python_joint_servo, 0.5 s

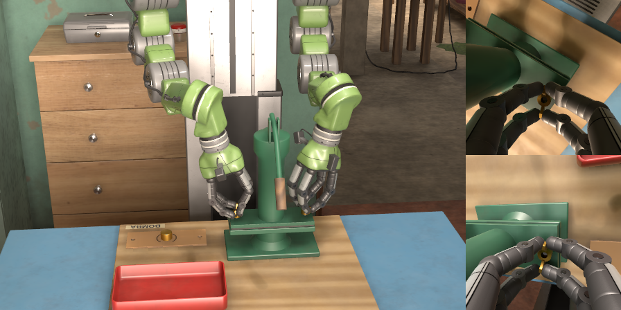R joints -15 -19 81 45 149 128 -117, 478 -24 111, -1 26 -97, 0 -97 -26, 0, tips 19 -5 146, 18 11 147, -18 4 144, -18 -11 146. L joints -1 -27 86 47 62 -132 -8, 475 129 113, 1 -24 -97, -48 85 -21, 0, tips 19 9 147, 18 -7 147, -18 -10 147, -18 5 145. Torso joints 746. Base. Camera 1903 -98 864, -91 4 -40, 5 100 -1
right.servo_j([-0.265, -0.336, 1.408, 0.780, 2.608, 2.231, -2.035])
right.gripper.move(0.000)
right.move_thumb(0.019, -0.005, 0.146)
right.move_index(0.018, 0.011, 0.147)
right.move_middle(-0.018, 0.004, 0.144)
right.move_ring(-0.018, -0.011, 0.146)
left.servo_j([-0.023, -0.472, 1.506, 0.819, 1.090, -2.305, -0.135])
left.gripper.move(0.000)
left.move_thumb(0.019, 0.009, 0.147)
left.move_index(0.018, -0.007, 0.147)
left.move_middle(-0.018, -0.010, 0.147)
left.move_ring(-0.018, 0.005, 0.145)
torso.move(0.746)
base.move(0.000, 0.000, 0.000)

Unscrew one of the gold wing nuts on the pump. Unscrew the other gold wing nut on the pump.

right.servo_j([-0.282, -0.307, 1.415, 0.818, 2.465, 2.372, -1.367])
right.gripper.move(0.013)
right.move_thumb(0.019, -0.014, 0.146)
right.move_index(0.018, 0.016, 0.146)
right.move_middle(-0.018, 0.013, 0.145)
right.move_ring(-0.018, -0.017, 0.146)
left.servo_j([0.002, -0.401, 1.407, 0.950, 1.279, -2.523, -0.706])
left.gripper.move(0.011)
left.move_thumb(0.019, 0.015, 0.147)
left.move_index(0.018, -0.014, 0.146)
left.move_middle(-0.018, -0.015, 0.147)
left.move_ring(-0.018, 0.013, 0.146)
torso.move(0.742)
